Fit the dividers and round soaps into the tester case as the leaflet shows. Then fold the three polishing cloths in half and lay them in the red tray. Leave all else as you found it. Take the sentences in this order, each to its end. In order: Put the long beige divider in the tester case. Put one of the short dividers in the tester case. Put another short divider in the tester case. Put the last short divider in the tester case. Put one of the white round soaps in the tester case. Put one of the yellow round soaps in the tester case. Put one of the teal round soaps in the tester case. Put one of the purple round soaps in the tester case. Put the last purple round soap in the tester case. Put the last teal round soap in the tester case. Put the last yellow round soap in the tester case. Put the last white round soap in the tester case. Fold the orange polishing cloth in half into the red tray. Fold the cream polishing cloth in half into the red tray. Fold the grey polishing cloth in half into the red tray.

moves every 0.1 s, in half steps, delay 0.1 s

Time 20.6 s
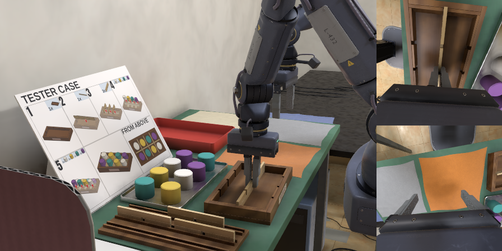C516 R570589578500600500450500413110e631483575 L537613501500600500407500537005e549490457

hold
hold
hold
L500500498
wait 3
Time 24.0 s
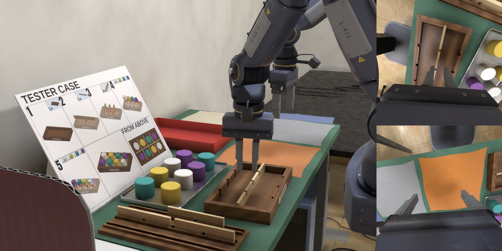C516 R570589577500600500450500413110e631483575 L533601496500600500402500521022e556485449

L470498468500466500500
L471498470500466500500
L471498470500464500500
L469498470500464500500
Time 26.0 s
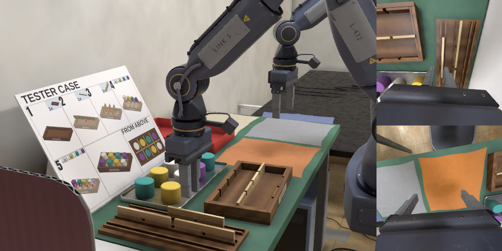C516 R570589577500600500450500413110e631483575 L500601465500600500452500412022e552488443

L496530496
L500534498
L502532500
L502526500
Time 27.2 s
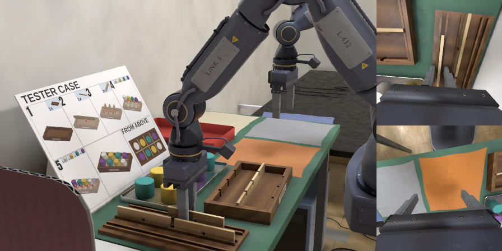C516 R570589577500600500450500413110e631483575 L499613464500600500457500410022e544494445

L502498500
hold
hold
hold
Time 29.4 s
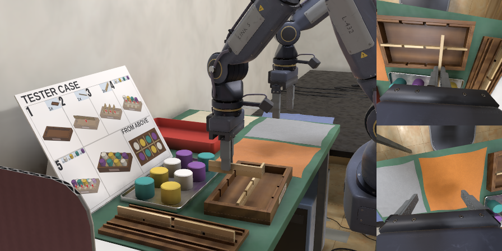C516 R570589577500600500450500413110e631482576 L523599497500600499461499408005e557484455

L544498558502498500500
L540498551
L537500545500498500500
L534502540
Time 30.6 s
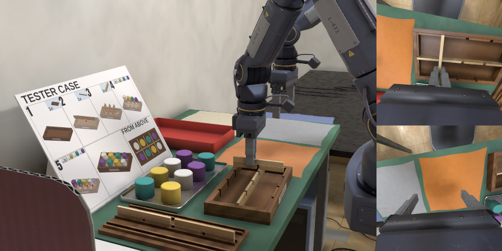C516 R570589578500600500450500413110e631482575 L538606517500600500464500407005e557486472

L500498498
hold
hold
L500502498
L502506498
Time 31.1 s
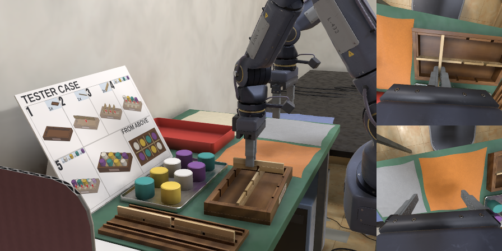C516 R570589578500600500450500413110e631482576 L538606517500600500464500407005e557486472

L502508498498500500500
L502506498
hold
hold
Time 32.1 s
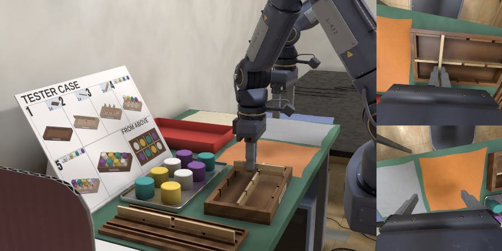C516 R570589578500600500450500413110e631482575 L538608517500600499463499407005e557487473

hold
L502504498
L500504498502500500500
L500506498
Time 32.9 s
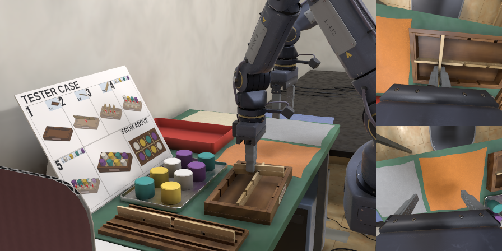C516 R570589578500600500450500413110e631482576 L538610517501600500463500407005e556488474

hold
L500500500
L500500500500498500500
hold
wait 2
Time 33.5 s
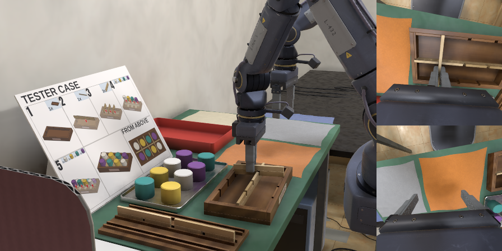C516 R570589578500600500450500413110e631482575 L538610517501600500463500407005e556488474

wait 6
L500502500
hold
L500504498502500502500
hold
L502500498
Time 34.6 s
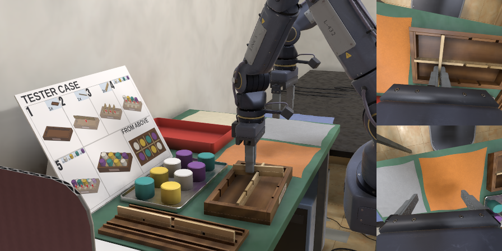C516 R570589578500600500450500413110e631482576 L538610517501600500463500407005e555488474

hold
hold
L502500500500500502500
L502500500502500504500
L502500498501500506500
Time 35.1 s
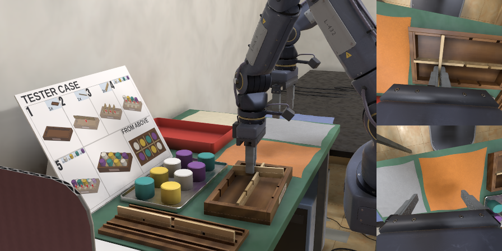C516 R570589578500600500450500413110e631482575 L538611517500600500463500407005e556488475

L502500498501500506500
L502502498501500506500
L502502500504500504500
L502502500502500502500
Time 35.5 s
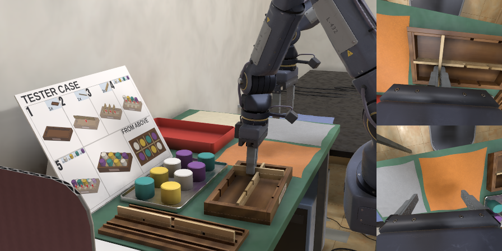C516 R570589578500600500450500413110e631482575 L539611517495600501463500407005e558487476

L500504498
L500506498
L502506498
L502506498
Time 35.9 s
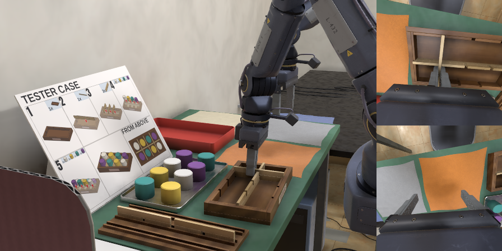C516 R570589578500600500450500413110e631482576 L538612517495600502463500407005e558488477

L502506498
L500504498
L500504500
hold
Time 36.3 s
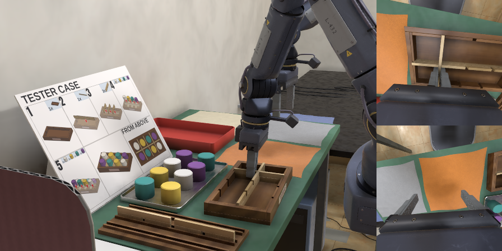C516 R570589578500600500450500413110e631482575 L539614517495600502463500407005e557488478

hold
hold
L502504500500500500517
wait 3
L500502498
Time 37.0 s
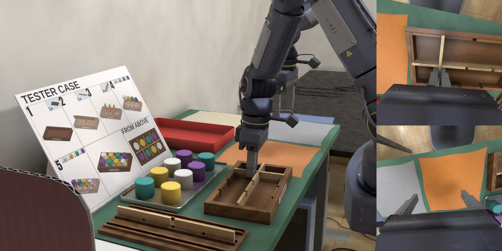C516 R570590578500600500450500413110e631482576 L539614517495600502463499407013e557488478

hold
hold
hold
L502488500
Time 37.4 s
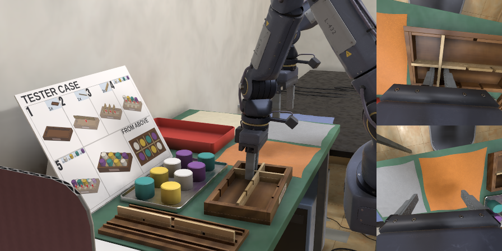C516 R570589578500600500450500413110e631482576 L538614517495600502463500407022e557489478

L502478498
L502464498
L500454496
L493454487
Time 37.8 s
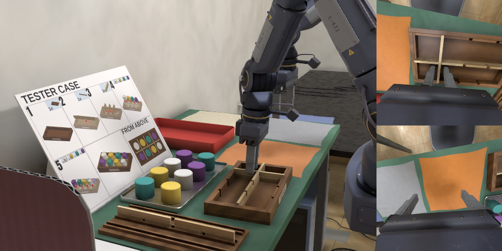C516 R570589578500600500450500413110e631482576 L539608517495600502463500407022e559486475

L485460472
L476476451500502500500
L466490433500502498500
L461498425498502498500
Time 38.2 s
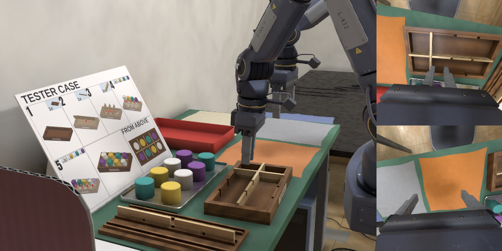C516 R570589578500600500450500413110e631482576 L534601509495600502462500407022e561483465

L461498423498502498500
L463498423
L463498425500502498500
L463498425498504498500
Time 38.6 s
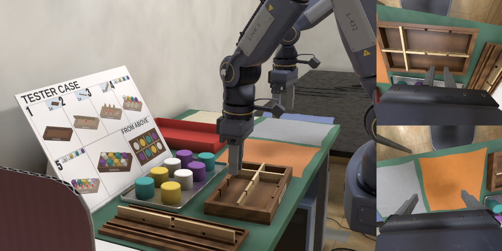C516 R570589577500600500450500413110e631482576 L525601492497600502461500408022e560483454

L461498425
L461498425498502500500
L462498427
L464496427500502498500
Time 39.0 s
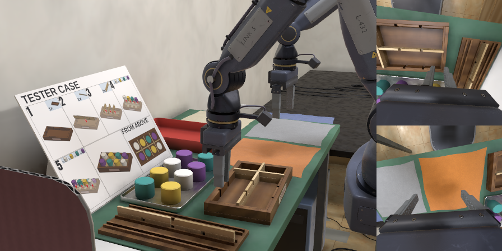C516 R570589577500600500450500413110e631482576 L516601476498600501459500409022e559483446

L464498429498502498500
L464498431498502500500
L469498438498502500500
L472500444
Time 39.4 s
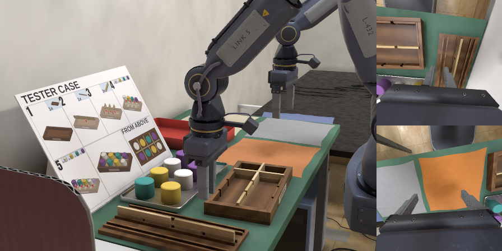C516 R569589577500600500450500413110e631482576 L508601461499600500458500409022e558485440

L476506451500502498500
L484514466
L490524479
L497530490
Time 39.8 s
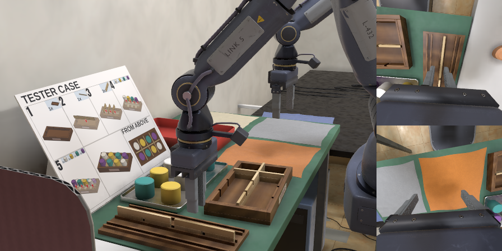C516 R569589577500600500450500413110e631482576 L503603451501600501457501410022e555487438

L500534496
L502530500
L502526500
L502518500
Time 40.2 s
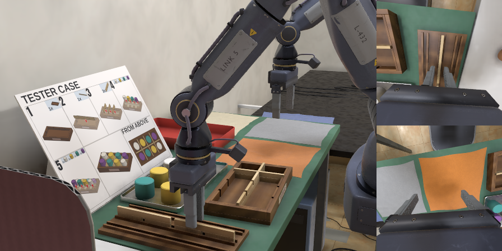C516 R569589577500600500450500413110e631482576 L503610451501600500457501410022e550490439

L502514500
hold
hold
hold
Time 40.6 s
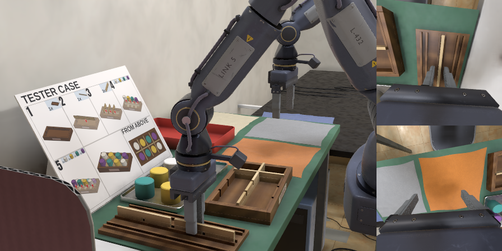C516 R570589577500600500450500413110e631482576 L503613451501600500457501410022e548492439

hold
hold
hold
hold
L502498500500500500478
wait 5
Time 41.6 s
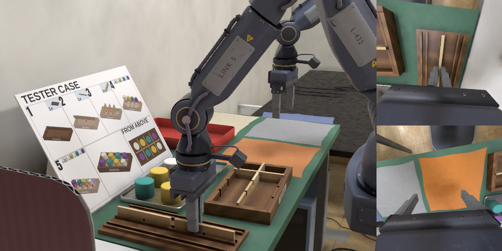C516 R570589577500600500450500413110e631482576 L503613451501600500457501410006e548492439

hold
hold
L502490500
L502478500
L502464500
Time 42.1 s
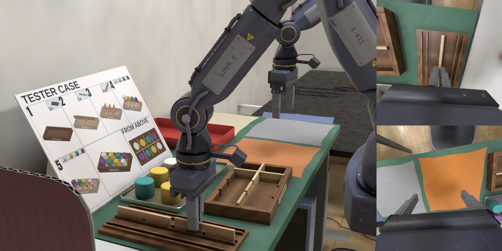C516 R569589577500600500450500413110e631482576 L503612451501600500457501410005e549491439

L504454502
L507448509
L514452520
L525468541498498500500
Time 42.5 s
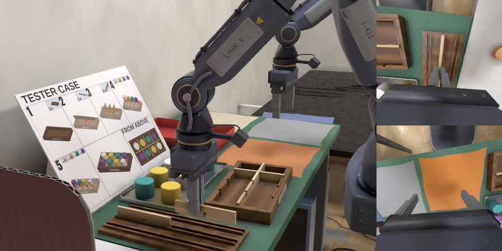C516 R570589577500600500450500413110e631482576 L503602452500600500457500410005e555487438

L537488561
L542496571500498500500
L542498571502496500500
L544498572
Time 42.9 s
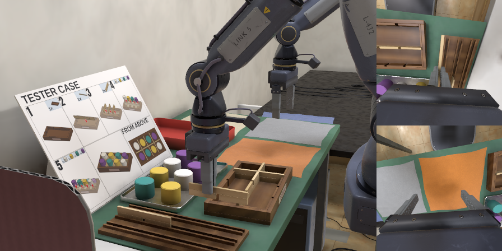C516 R570589577500600500450500413110e631482576 L511599465500600500458500409005e559484441

L544498572500498500500
L544498574500498500500
L542500571500496500500
L539500565
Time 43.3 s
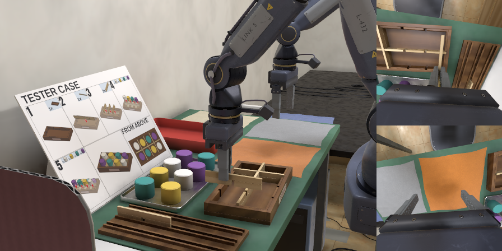C516 R570589577500600500450500413110e631482576 L520599481500600499460500408005e560483446

L537498561
L534498554502498498500
L532500550
L527500545500498500500
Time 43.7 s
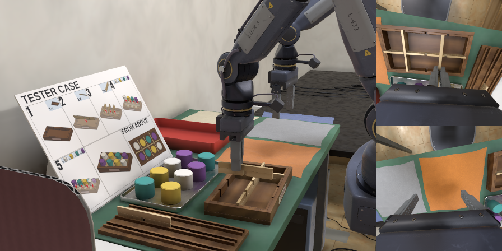C516 R570589577500600500450500413110e631482575 L528599494501600500462500407005e560482453

L526502539
L519508528
L512518518502500500500
L505522507
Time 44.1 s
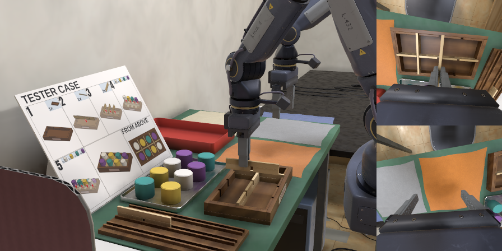C516 R570589578500600500450500413110e631482576 L532601502500600499463500407005e560483458

L502524500
L502520498
L502514500
hold
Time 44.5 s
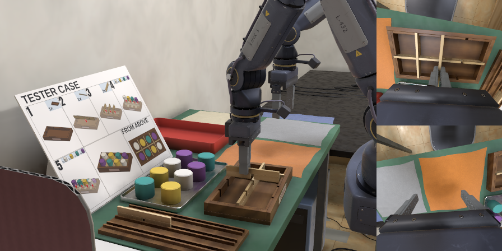C516 R570589578500600500450500413110e631482576 L533606503501600500463500407005e557484462

L500500498
hold
hold
hold
L502502500
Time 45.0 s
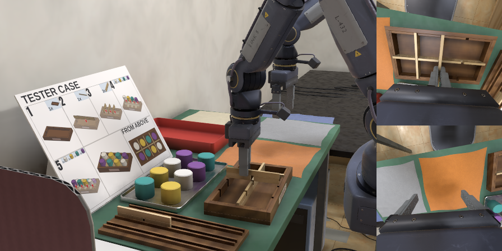C516 R570589578500600500450500413110e631482576 L533606503501600500463500407005e557485462

L502504498e492506499
L500504498
L500504498
L502504500
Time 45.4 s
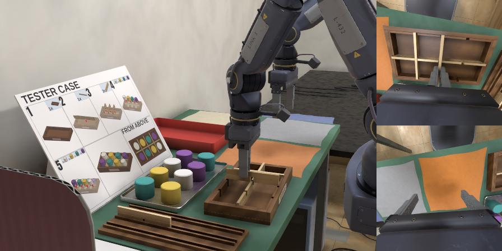C516 R570589577500600500450500413110e631482576 L533607503500600500463500407005e556485462

hold
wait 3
L502500498
L502502498
hold
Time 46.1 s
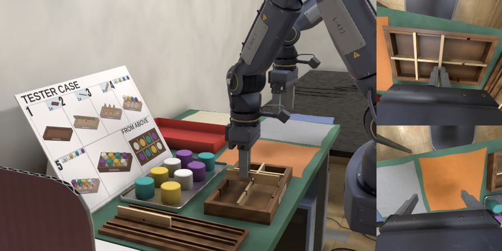C516 R570589578500600500450500413110e631482576 L533608503500600500463500407005e556486463

L500502498
L500504498
L502504500
hold
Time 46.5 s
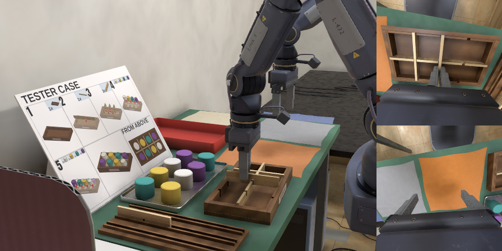C516 R570589578500600500450500413110e631482576 L533609502501600500463500407005e555486463

hold
hold
L500502498
L500504498
L502506498
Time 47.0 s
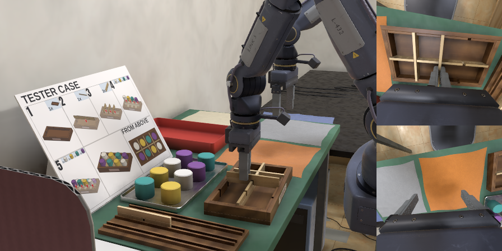C516 R570589577500600500450500413110e631482576 L533609503500600500463500407005e555486464

L502508498
L502508498
L502508500
L502508500
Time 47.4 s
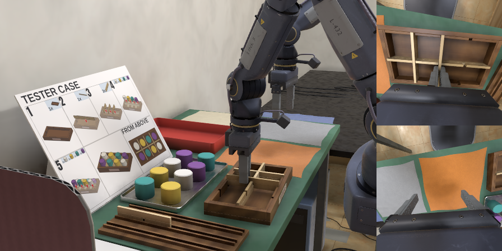C516 R570589578500600500450500413110e631482576 L533611502500600500463500407005e554487465

L500508498
L500506498
L502506498
hold
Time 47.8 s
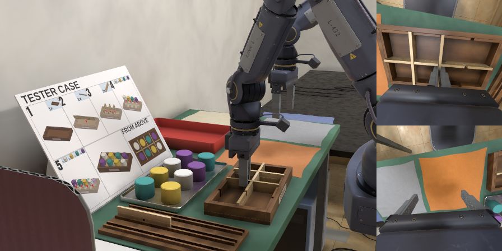C516 R570589578500600500450500413110e631482576 L533613502501600500463500407005e553488466

L502506500
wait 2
L502506500500498500517
hold
L502506498500500500500
hold
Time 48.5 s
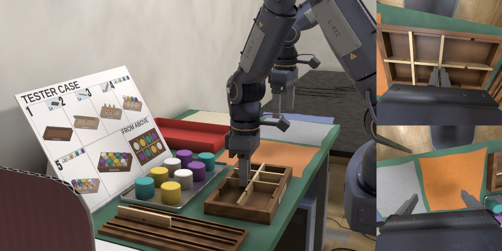C516 R570589577500600500450500413110e631482576 L533613502500600500464500407005e553488466

hold
L502498500
hold
hold
hold
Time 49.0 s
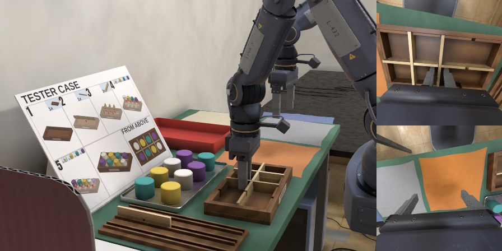C516 R570589578500600500450500413110e631482575 L533614503501600500463500407022e553488467

L502488498
L502476498
L500462498
L496454498
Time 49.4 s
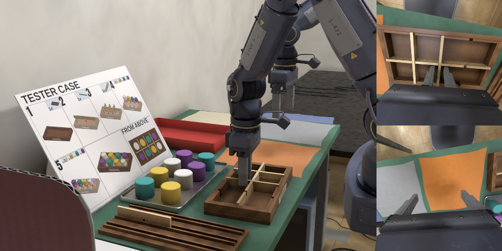C516 R570589578500600500450500413110e631482576 L533611502500600500463500407022e554487465

L485454490
L470462480
L449478468500502500500
L433492458
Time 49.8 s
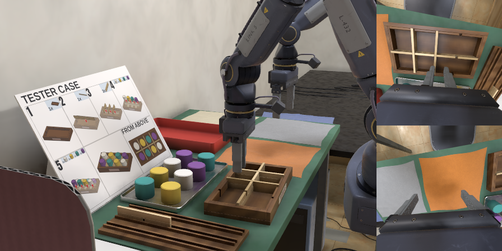C516 R570589577500600500450500413110e631482576 L528602500500600500463500407022e558484458

L425498451500502500500
L427498451500504500500
L429498453
L427498455500502502500
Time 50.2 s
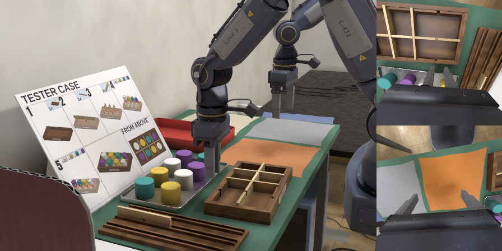C516 R570589577500600500450500413110e631482576 L511601489501600500461500408022e553487453

L425498453500502502500
L427498453500502500500
L429498455500502500500
L429498455
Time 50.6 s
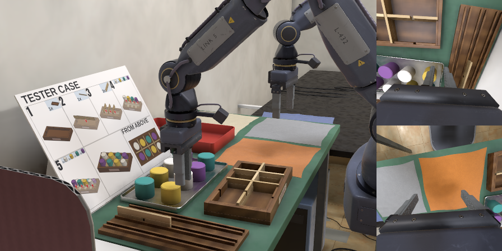C516 R570589577500600500450500413110e631482575 L495601479501600500459501409022e547491450

L433498456500502502500
L438498460500504502500
L444498463
L449502468
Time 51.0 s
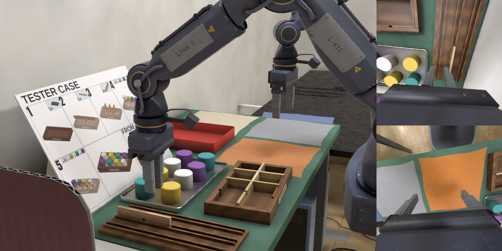C516 R570589577500600500450500413110e631482575 L480601470501600500457500410022e541497448

L463512475
L478522485500502500500
L489530493
L498534498
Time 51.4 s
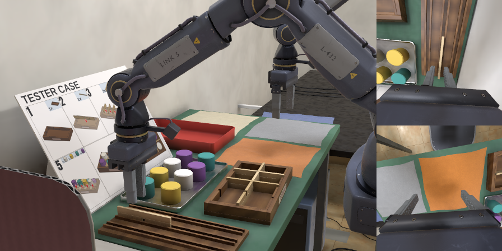C516 R569589577500600500450500413110e631482575 L472605466501600500457501410022e536502447

L502532500
L502526500
L502520500
L502514498
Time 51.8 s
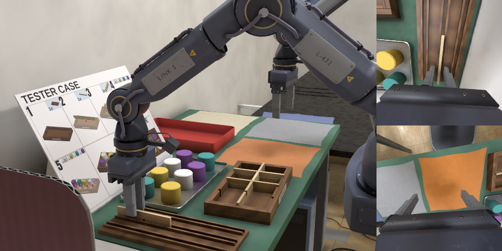C516 R570589577500600500450500413110e631482575 L472612465501600500457501410022e533506447

hold
L502500500
hold
hold
L502498500500500500478
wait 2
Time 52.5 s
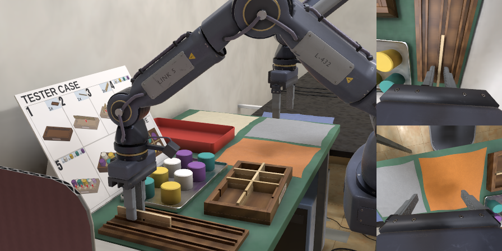C516 R570589577500600500450500413110e631482575 L472613465501600500457501410022e532507448

hold
hold
hold
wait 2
L502490500
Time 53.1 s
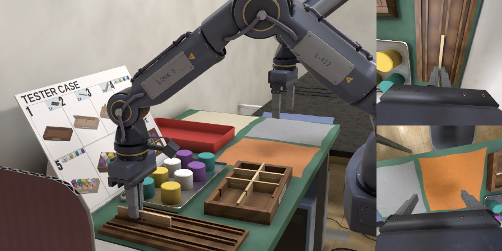C516 R570589577500600500450500413110e631482575 L472613465501600500457501410005e532507448

L502478500
L502464500
L504452500
L512448503
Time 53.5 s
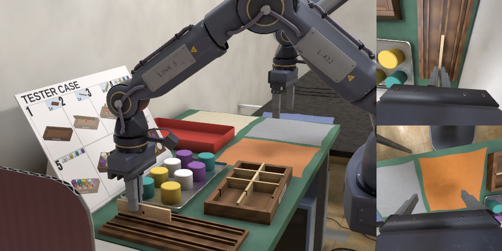C516 R569589577500600500450500413110e631482575 L472608465501600500457501410005e533505447

L523452509500498500500
L546468518
L565486528500498500500
L575496531
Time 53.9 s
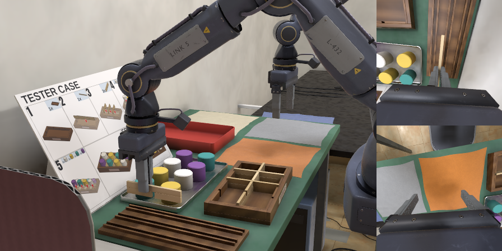C516 R570589577500600500450500413110e631482575 L479600468500600500458500409005e540498447

L581498532500498500500
L579498531500496500500
L577498531
L577498531500498498500
